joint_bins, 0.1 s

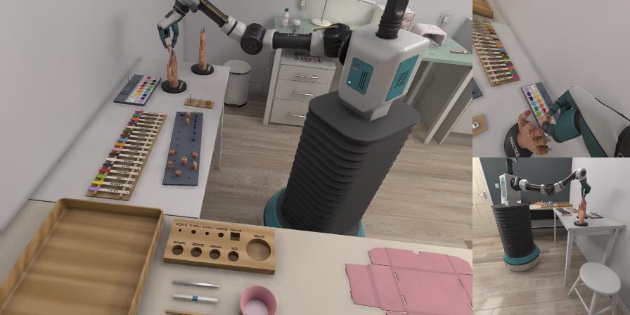R joints 71 52 53 41 -90 -24, 531 -663 1002, 0 0 -100, 99 -11 0, 5, tips 17 32 124, 16 59 126, 7 45 63, -10 43 56, -22 41 51. Torso joints 246. Base. Camera 996 559 1516, -44 -60 -66, -85 53 8

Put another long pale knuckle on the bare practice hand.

127 128 128 129 129 128 0 128 128 128 128 128 128 128 128 128 128 128 128 128 128 128 128 128 128 128
